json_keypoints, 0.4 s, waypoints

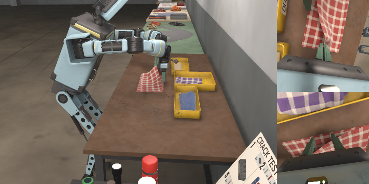R 563 -25 39, 0 0 -100, 0 -100 0, 54. L 496 132 87, -16 -40 -90, -98 1 17, 2. Base. Camera 617 -1960 701, -11 92 -37, 99 12 -1
{"right": {"points": [563.0, -24.3, 159.0, 563.0, 12.2, 38.8, 562.7, -61.7, 39.1]}, "left": {"points": [515.4, 180.8, 194.7, 485.0, 132.5, 88.5, 506.6, 132.3, 84.7]}, "base": [0.0, 0.0, 0.000]}

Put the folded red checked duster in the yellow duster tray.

{"right": {"points": [561.4, -24.0, 133.1, 561.9, 12.7, 13.0, 560.8, -61.2, 13.1]}, "left": {"points": [515.4, 180.8, 194.6, 485.8, 132.5, 88.3, 505.7, 132.3, 84.8]}, "base": [0.1, 0.2, 0.000]}
